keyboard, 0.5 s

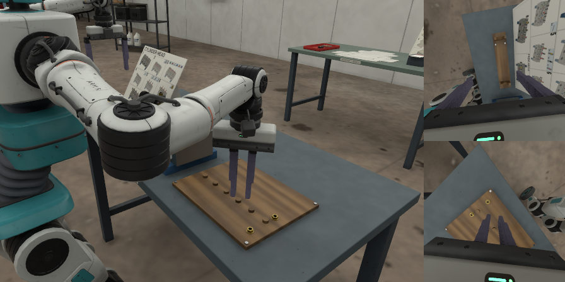R 71 418 609, 0 100 0, -98 0 19, 22. L -410 289 1278, 0 100 0, 80 0 59, 128. Base. Camera 504, 0 43 90, 100 -1 0

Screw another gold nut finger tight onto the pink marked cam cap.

R> d19 f48 s37 q10
